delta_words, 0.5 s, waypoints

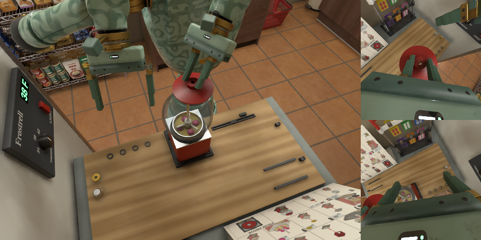R -142 400 313, 4 84 -54, -100 1 -7, 110. L 16 409 386, -41 77 -48, -76 0 65, 31. Base. Camera 792, -3 84 55, 100 4 0

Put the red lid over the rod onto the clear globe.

R right 1 L left 15 down 6 away 4 tipaway 0 close 31 B500500500
